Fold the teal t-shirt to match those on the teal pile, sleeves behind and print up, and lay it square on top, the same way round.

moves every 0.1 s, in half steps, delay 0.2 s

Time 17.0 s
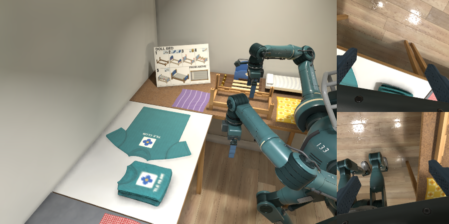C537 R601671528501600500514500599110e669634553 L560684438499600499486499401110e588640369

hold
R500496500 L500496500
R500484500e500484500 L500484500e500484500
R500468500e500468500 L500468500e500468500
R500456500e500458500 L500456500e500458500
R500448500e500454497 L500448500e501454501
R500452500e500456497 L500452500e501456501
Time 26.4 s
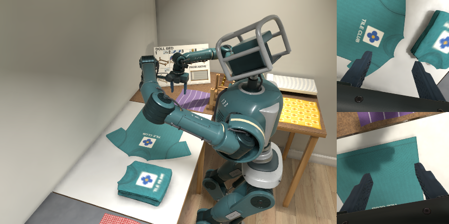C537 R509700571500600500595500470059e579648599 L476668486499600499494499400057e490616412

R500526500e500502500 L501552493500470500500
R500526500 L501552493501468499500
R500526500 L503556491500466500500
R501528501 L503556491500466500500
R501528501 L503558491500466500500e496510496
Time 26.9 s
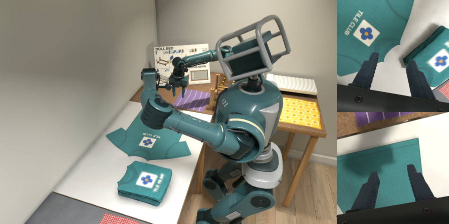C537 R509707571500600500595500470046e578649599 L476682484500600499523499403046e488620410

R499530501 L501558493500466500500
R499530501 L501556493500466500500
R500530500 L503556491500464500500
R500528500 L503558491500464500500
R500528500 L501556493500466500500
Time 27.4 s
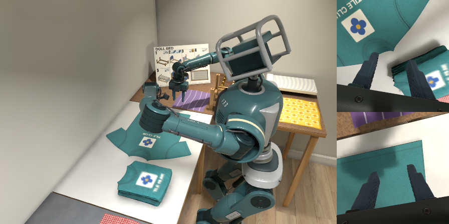C537 R509715571500600500595500470046e578652599 L477698482500600499553499415046e486624410

R501528501500498500500 L501556493501468501500
R500526500 L503556491501468501500
R500526500 L503552491500468500500e496512507
R500524500 L503550494500470500500
R501524501 L503548494500472500500
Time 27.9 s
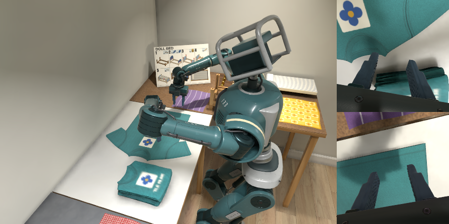C537 R509723571500600500596500471046e577654599 L478714479500600499579500438046e484629411

R501522501 L501544493500474500500
R499522501 L501542493500474500500
R499520501e493500499 L501540496500476500500
R500518500 L501536496500478500500
R500514500 L501532496501480501500
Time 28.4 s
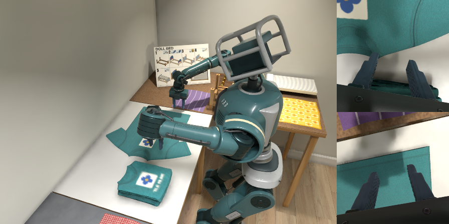C537 R509729571500600500596500471046e576655598 L479725478500600499591500458046e483633413

R501514499501500499500 L501526496501484501500
R500508500 L501516499
L499506499500498500500
R500500500 L500500500
hold
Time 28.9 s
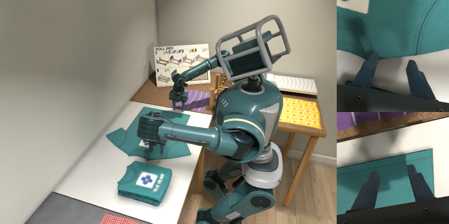C537 R509732572501600500596499471046e575656598 L479732477500600500595500470046e482636413

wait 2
R501508501 L499508501
R500518503 L499518501
R500526503499500501500 L497526503
R500528503 L497528503500498497500
R501526504 L497526503
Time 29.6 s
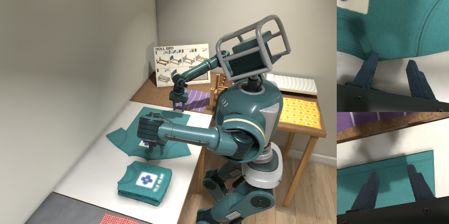C537 R509734572500600500596500471046e575657598 L479734477500600500595500470046e482638415

R500520503501502501500 L499520501500500500500
R501512501 L499512501
R500504500500500500500 L500504500
hold
hold
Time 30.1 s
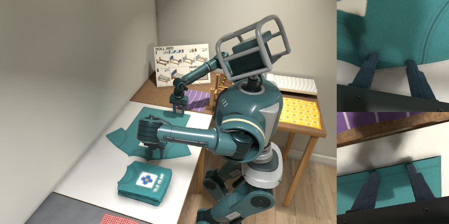C537 R509739572500600500595500470046e575658598 L478739478500600500596500471046e481641416

hold
R501502501 L500502500
R501504501 L500506500
R500506500 L500508500
R500506500 L500506500
R500508500 L500506500
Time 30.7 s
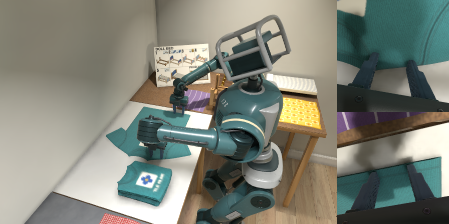C537 R509740572500600500596500470046e575659598 L478740478500600500596500471046e481642416

R500508500 L500506500
R500508500 L500506500
L500506500
L500506500
R500506500
hold
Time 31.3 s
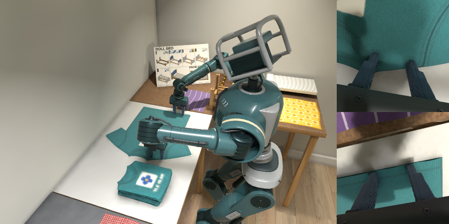C537 R509741572500600500596500470046e574659598 L478741478500600500596500471046e481642416

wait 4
R500506500499500501496 L500506500500500500496
hold
R500508500500500500500
hold
R500506500500500500496 L499506499499500499496
hold
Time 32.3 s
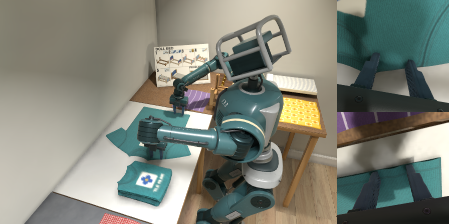C537 R509741572500600500596500470042e574659598 L478741478500600501596500471043e481642416

R500506500500500500497 L501506499499500499497
hold
R500506500500500500497 L501506499499500499497
hold
hold
